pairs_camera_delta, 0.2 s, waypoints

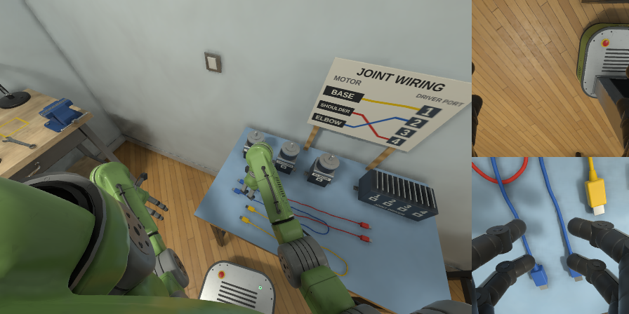R 78 146 780, 0 60 80, -71 57 -42, 35, tips 18 -28 146, 18 23 145, -18 23 145, -18 -23 145. L -357 205 710, 0 59 81, 96 21 -16, 126, tips 18 74 147, 18 -74 147, -18 -74 147, -18 74 147. Base. Camera 780, 0 -59 -81

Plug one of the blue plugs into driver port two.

R: position x=-9 y=-15 z=+17 rotation rx=+0.4 ry=-4.8 rz=-6.4 grip=+10 thumb thumb_x=+0 thumb_y=-3 thumb_z=+1 index index_x=+0 index_y=+8 index_z=+1 middle middle_x=+0 middle_y=+8 middle_z=+1 ring ring_x=+0 ring_y=-8 ring_z=+1 | L: position x=+0 y=+0 z=+0 rotation rx=+0.1 ry=+0.0 rz=+0.0 | base forward=+0 left=+0 turn_left=+0.0
